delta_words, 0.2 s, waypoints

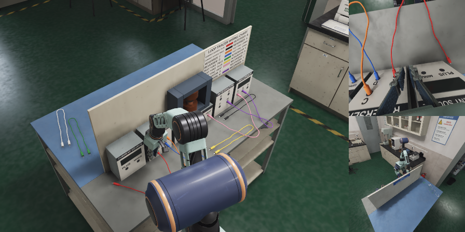R -105 1163 909, -14 98 13, -67 1 -75, 16. Base. Camera 2096, 0 70 71, 100 0 0

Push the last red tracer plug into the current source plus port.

R left 38 down 7 near 42 tipnear 2 ccw 7 tipright 2 B500500500
